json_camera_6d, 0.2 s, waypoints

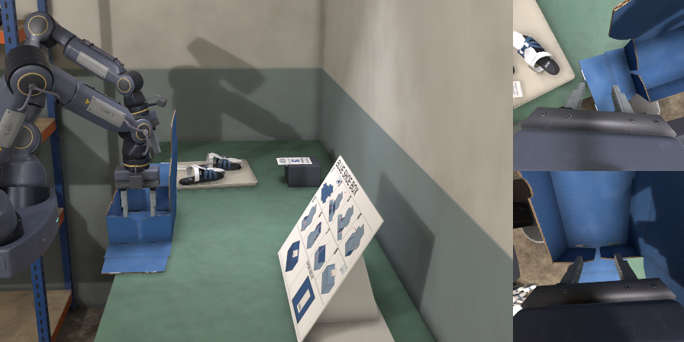R -307 107 1693, 0 95 31, 100 -2 7, 59. L -324 -58 2000, 27 93 24, -36 33 -87, 50. Base. Camera 1517, 0 -95 -31
{"right": {"position": [-0.307, 0.107, 1.693], "rotation": [-0.075, -0.304, 0.950, 0.997, -0.021, 0.072], "gripper": 0.059}, "left": {"position": [-0.324, -0.058, 2.000], "rotation": [0.893, -0.145, -0.426, -0.362, 0.330, -0.872], "gripper": 0.050}, "base": [0.000, 0.000, 0.000]}

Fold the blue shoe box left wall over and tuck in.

{"right": {"position": [-0.309, 0.113, 1.695], "rotation": [-0.075, -0.305, 0.949, 0.997, -0.018, 0.073], "gripper": 0.060}, "left": {"position": [-0.314, -0.069, 2.070], "rotation": [0.932, -0.348, -0.100, 0.017, 0.316, -0.949], "gripper": 0.050}, "base": [0.000, 0.000, 0.000]}
